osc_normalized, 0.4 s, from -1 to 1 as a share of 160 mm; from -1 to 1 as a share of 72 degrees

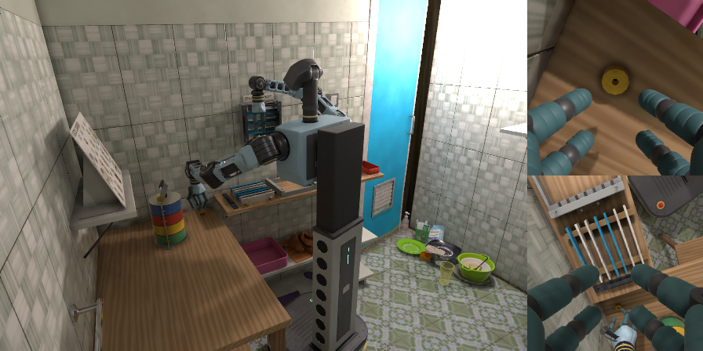R 404 -20 450, 0 0 -100, -80 60 1, 22, tips 19 -19 131, 19 19 131, -19 19 131, -19 -19 131. L 589 274 61, 0 0 -100, -97 -23 0, 33, tips 18 25 131, 19 -25 131, -19 -25 131, -19 25 131. Base. Camera -806 987 817, 71 -60 -37, -66 -75 -5

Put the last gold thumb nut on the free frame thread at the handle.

[0.000, 0.000, 0.000, 0.000, 0.000, 0.000, 0.60, 0.000, 0.000, 0.000, 0.000, 0.000, 0.000, 0.000, 0.000, 0.000, 0.000, 0.000, 0.000, 0.000, 0.015, -0.194, 0.000, 0.000, 0.000, 0.40, 0.000, 0.000, 0.000, 0.000, 0.000, 0.000, 0.000, 0.000, 0.000, 0.000, 0.000, 0.000, 0.000, 0.000, 0.000]
